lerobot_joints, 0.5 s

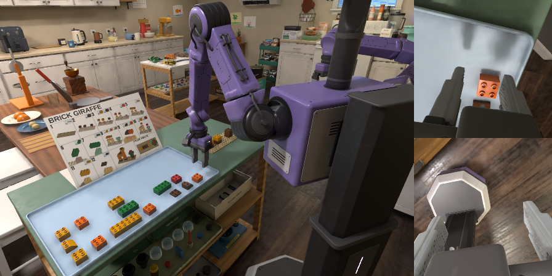R joints 155 70 51 129 79 119 -167, 355 -260 291, 0 0 -100, 0 -100 0, 94. L joints 155 13 -12 136 -14 -21 -52, 346 315 69, 0 -1 -100, -86 -51 0, 45. Torso joints 688. Base. Camera -465 564 618, 84 -29 -46, -34 -94 -2
{"right_j1.pos": 154.9, "right_j2.pos": 70.1, "right_j3.pos": 51.5, "right_j4.pos": 129.0, "right_j5.pos": 79.3, "right_j6.pos": 119.3, "right_j7.pos": -166.9, "right_grip.pos": 100, "left_j1.pos": 155.2, "left_j2.pos": 12.5, "left_j3.pos": -11.6, "left_j4.pos": 136.1, "left_j5.pos": -14.0, "left_j6.pos": -20.6, "left_j7.pos": -51.5, "left_grip.pos": 47, "t1.pos": 688.3, "forward.pos": 0.0, "left.pos": 0.0, "turn_left.pos": 0.0}

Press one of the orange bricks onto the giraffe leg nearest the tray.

{"right_j1.pos": 155.0, "right_j2.pos": 70.0, "right_j3.pos": 51.5, "right_j4.pos": 129.0, "right_j5.pos": 79.3, "right_j6.pos": 119.3, "right_j7.pos": -166.9, "right_grip.pos": 100, "left_j1.pos": 157.7, "left_j2.pos": 14.3, "left_j3.pos": -18.0, "left_j4.pos": 140.4, "left_j5.pos": -17.5, "left_j6.pos": -17.6, "left_j7.pos": -55.1, "left_grip.pos": 47, "t1.pos": 688.3, "forward.pos": 0.1, "left.pos": 0.0, "turn_left.pos": 0.0}
